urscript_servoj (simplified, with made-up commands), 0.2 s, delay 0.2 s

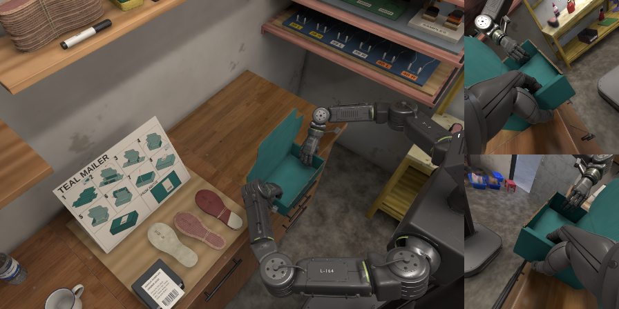R joints 70 42 -86 73 120 -72 -68, 506 -171 937, -24 1 -97, -4 100 2, 20, tips 12 23 105, 17 55 105, 3 55 105, -11 56 102, -23 58 92. L joints 69 40 -81 85 108 -62 -54, 508 100 958, -9 -2 -100, 0 100 -2, 34, tips 13 -16 104, 18 -62 105, 3 -63 105, -10 -63 102, -23 -65 92. Torso joints 800. Base. Camera 221 696 2082, 39 -47 -79, -76 -65 1
right: servoj([1.2258, 0.7282, -1.5029, 1.2675, 2.0934, -1.2515, -1.1802])
right: rq_move(193)
right: set_thumb([0.012, 0.023, 0.105])
right: set_index([0.017, 0.055, 0.105])
right: set_middle([0.003, 0.055, 0.105])
right: set_ring([-0.011, 0.056, 0.102])
right: set_little([-0.023, 0.058, 0.092])
left: servoj([1.1998, 0.6915, -1.4172, 1.4824, 1.8768, -1.0810, -0.9349])
left: rq_move(148)
left: set_thumb([0.013, -0.016, 0.104])
left: set_index([0.018, -0.062, 0.105])
left: set_middle([0.003, -0.063, 0.105])
left: set_ring([-0.010, -0.063, 0.102])
left: set_little([-0.023, -0.065, 0.092])
set_torso([0.800])
set_base([0.000, 0.000, 0.0000])

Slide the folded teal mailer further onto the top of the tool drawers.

right: servoj([1.2240, 0.7275, -1.5033, 1.2663, 2.0931, -1.2501, -1.1822])
right: set_ring([-0.011, 0.057, 0.102])
left: servoj([1.1724, 0.6797, -1.4253, 1.4583, 1.8659, -1.0600, -0.9610])
left: rq_move(147)
left: set_middle([0.003, -0.063, 0.104])
set_base([0.000, 0.000, 0.0001])
